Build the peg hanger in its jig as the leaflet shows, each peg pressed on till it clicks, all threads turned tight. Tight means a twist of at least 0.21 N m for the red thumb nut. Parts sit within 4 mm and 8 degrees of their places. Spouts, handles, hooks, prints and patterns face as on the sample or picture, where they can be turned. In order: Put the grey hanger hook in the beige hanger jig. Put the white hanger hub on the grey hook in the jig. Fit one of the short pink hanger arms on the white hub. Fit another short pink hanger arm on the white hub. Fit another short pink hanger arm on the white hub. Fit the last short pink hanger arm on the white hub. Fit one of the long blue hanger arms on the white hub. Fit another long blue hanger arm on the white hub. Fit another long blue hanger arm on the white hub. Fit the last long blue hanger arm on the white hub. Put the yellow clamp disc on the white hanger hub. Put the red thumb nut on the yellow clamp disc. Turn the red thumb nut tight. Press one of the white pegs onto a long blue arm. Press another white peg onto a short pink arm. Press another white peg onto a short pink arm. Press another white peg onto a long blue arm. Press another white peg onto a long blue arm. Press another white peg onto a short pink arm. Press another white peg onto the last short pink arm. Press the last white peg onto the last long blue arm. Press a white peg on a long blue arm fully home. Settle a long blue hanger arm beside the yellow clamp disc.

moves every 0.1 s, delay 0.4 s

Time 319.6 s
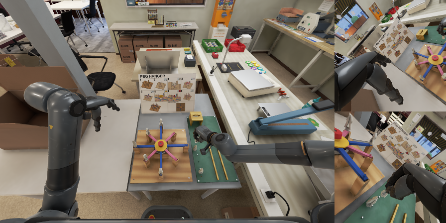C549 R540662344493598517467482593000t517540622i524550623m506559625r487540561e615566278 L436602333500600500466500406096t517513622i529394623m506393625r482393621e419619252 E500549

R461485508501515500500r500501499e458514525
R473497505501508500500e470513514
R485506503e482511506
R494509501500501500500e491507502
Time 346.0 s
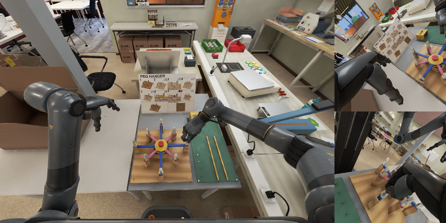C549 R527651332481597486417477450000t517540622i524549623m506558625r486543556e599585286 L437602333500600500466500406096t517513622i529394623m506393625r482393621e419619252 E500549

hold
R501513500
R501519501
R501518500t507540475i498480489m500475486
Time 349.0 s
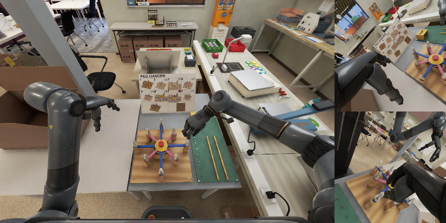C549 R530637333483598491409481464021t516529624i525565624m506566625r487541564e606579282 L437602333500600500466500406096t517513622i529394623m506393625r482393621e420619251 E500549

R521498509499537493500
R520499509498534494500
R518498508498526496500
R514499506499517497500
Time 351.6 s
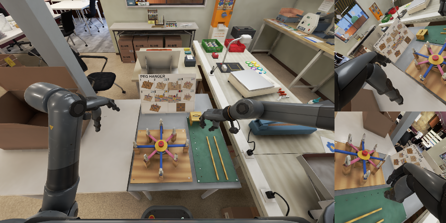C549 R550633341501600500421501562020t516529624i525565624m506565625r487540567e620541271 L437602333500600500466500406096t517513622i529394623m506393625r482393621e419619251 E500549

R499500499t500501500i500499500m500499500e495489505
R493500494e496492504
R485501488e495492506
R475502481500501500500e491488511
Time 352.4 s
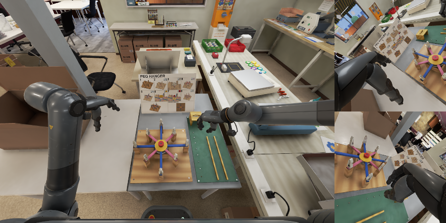C549 R545633337500600500421500562018t516530624i525564624m506564625r487540567e615531276 L436602333500600500466500406096t517513622i529394623m506393625r482393621e419619251 E500549

R476503478502504502500e496506508
R467505470502504503500e496516512
R455505463503504504500e493527519
R450506460504505503500e492540523
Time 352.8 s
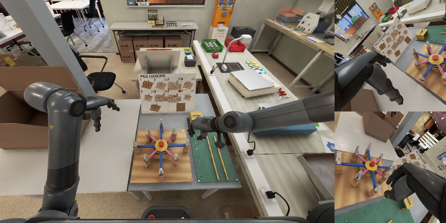C549 R532634328497600502423496564018t516530624i525564624m506564625r487540567e608523283 L437602333500600500466500406096t517513622i529394623m506393625r482393621e420619251 E500549

R450506461504505503500e481544529
R454508463504505503500e471543533
R459509467503504503500e464540531
R467511473502503503500e465537523
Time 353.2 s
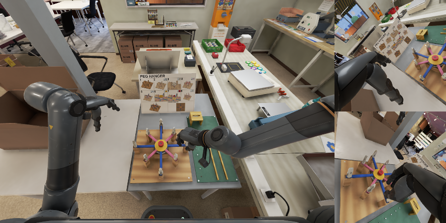C549 R516635314493600506428491569018t516530624i525564624m506564625r487540567e605529289 L436602333500600500466500406096t517513622i529394623m506393625r482393621e419619252 E500549

R475512480502501502500
R485513489
R493513494
R498510498
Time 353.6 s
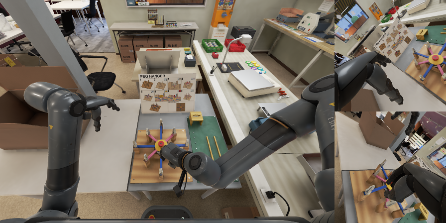C549 R497639299490599511433485573018t516530624i525564624m506564625r487540567e594546302 L437602333500600500466500406096t517513622i529394623m506393625r482393621e419619251 E500549

R500506499
R500503500
hold
R500500500
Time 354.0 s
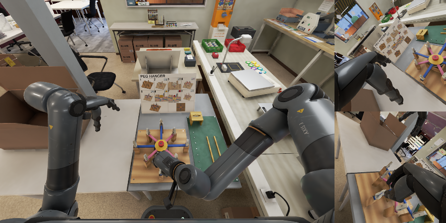C549 R491644294488599512434483573018t516530624i525564624m506564625r487540567e585557306 L437602333500600500466500406096t517513622i529394623m506393625r482393621e419619252 E500549

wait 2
R499502499
R497505497501499500500
R497509498e495506502
R499512500e496505502
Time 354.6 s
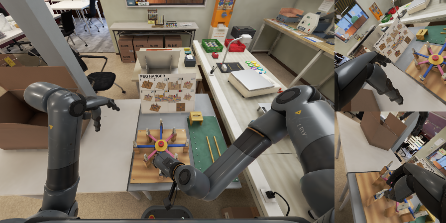C549 R491645295488599512434483573018t516530624i525564624m506564625r487540567e585559306 L437602333500600500466500406096t517513622i529394623m506393625r482393621e419619251 E500549

R501512500
R501509499
R500504500
hold
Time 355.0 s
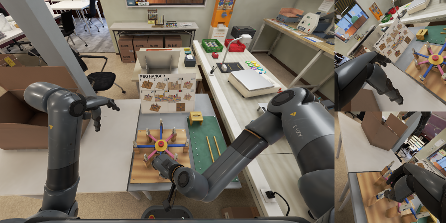C549 R490648294488598513433482572018t516530624i525564624m506564625r487540567e583561307 L437602333500600500466500406096t517513622i529394623m506393625r482393621e419619252 E500549

hold
R500500500t500503500i500498500m500497500
Rt500505500i500496500m500495500
Rt500505500m500495500
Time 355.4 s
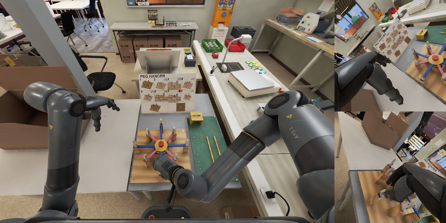C549 R490651294488598513433482572018t516530624i525564624m506564625r487540567e582563307 L437602333500600500466500406096t517513622i529394623m506393625r482393621e419619251 E500549

Rt500505500i500496500m500495500
Rt500505500i500496500m500495500
Rt501500500m500499500
Rt500500499i500496500
Ri500496500
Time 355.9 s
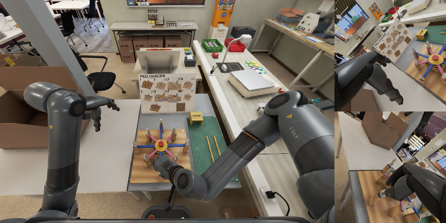C549 R490651294488598513433482572011t516534624i525561624m506560625r487540567e582563307 L437602333500600500466500406096t517513622i529394623m506393625r482393621e419619251 E500549

Ri500496500m500500499
Rm500499499
Rt501512496i500496498m500493497r500500499
Rt503523491i499491495m500488494r500500497
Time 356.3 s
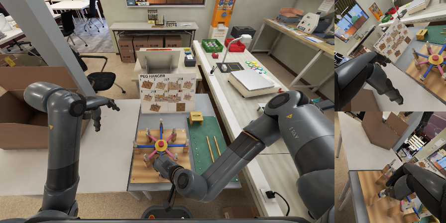C549 R490651294488598513433482572007t517534624i524556624m506559625r487540567e582563307 L437602333500600500466500406096t517513622i529394623m506393625r482393621e419619251 E500549

Rt504531486i499487493m500484492
R500500500500503501500t504528487i499489495r500500497
R500500500500506501500m500484492r500500497
R500500500500508500500
R499500499500508500500r500500497
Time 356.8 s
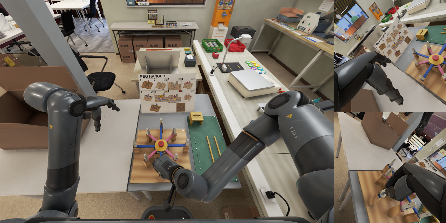C549 R490651294488598513433482572001t517537622i524552623m506558624r487541566e582563307 L437602333500600500466500406096t517513622i529394623m506393625r482393621e419619251 E500549

R499500499500507500500r500500497
R500500500500506500500e495506500
Rr500501497
Ri499490495m500482491
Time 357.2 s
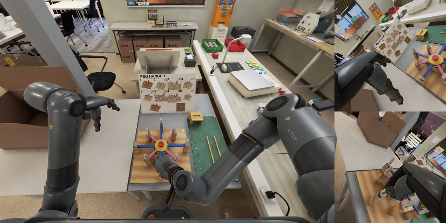C549 R490651294488598514439482577000t517539622i524551623m506558624r487541562e582566306 L437602333500600500466500406096t517513622i529394623m506393625r482393621e419619251 E500549

hold
Rr500501499
hold
hold
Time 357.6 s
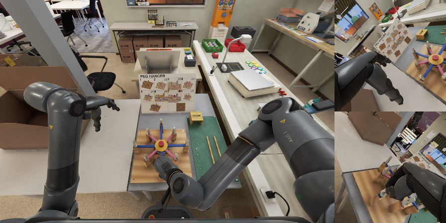C549 R490651294489598514445482582000t517539622i524550623m506559624r487541559e581568306 L437602333500600500466500406096t517513622i529394623m506393625r482393621e419619252 E500549

R500500500500503500500
R500500500500506500500
R500500500500506500500
R500500500500505500500
hold
Rt503521491i499493497m500486493
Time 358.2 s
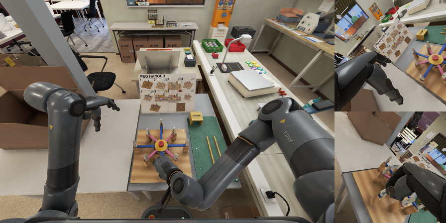C549 R490651294490598515446482582000t517539622i524550622m506558625r486542557e580569306 L437602333500600500466500406096t517513622i529394623m506393625r482393621e419619252 E500549

Rt501507498i500498499m500495498
Rt500499500i500501500m500501500
Rt500499500m500501500
Rt500499500i500502500m500502500
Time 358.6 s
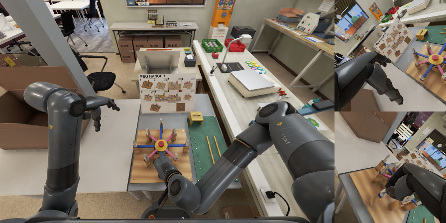C549 R490651294491598515452482586000t517539622i524550622m506558625r486542557e580572305 L437602333500600500466500406096t517513622i529394623m506393625r482393621e419619252 E500549

Rt500498500i500503500m500502500
Rt500494500i501509501m500505500r500499502
Rt500492500i501512501m500506499r500499505
Rt500494501i501510502m500503500r500498506
Rr500499506
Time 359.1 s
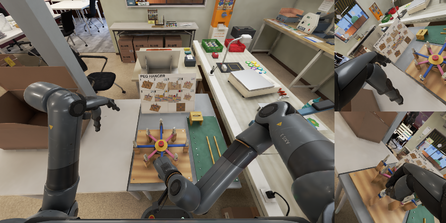C549 R490651294491598515452482586004t516536623i524552623m506561625r486542557e580572305 L437602333500600500466500406096t517513622i529394623m506393625r482393621e419619252 E500549

Rm500499500r500499505
Rr500500504
hold
hold
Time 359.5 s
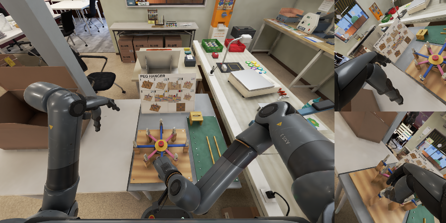C549 R490651294491598515452482586020t516529623i525564624m506566625r487541562e580572305 L437602333500600500466500406096t517513622i529394623m506393625r482393621e419619251 E500549

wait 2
R500491500
R500481500e502488503
R502470501e505481503
R503466503e509478502
